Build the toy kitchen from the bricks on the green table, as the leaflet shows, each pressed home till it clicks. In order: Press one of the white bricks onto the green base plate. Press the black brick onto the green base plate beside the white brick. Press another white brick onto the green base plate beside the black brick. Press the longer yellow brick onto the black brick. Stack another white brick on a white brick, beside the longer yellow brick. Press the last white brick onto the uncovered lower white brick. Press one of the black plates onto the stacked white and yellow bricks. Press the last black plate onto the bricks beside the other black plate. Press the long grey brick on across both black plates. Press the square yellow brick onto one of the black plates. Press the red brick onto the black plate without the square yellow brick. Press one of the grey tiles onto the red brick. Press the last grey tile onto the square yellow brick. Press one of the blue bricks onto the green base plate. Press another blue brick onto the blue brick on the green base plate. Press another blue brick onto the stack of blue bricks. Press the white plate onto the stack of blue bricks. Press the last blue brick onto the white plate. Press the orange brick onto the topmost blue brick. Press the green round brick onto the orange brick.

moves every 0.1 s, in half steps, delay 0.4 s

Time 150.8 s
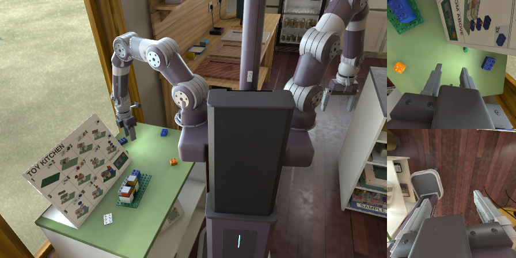C536 R641660492501600500599499488094e611544470 L409704515501600501431500572041e433583498

L474526555499502502500
L465538571499502502505
L454548576500502500500
L445552571502504501500
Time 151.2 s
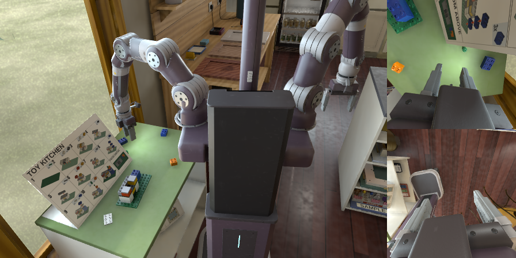C536 R641660492500600500599500488094e611544470 L408705517500600501431500572041e433584498

L440554560
L442550549502502501500
L452540534
L467526521
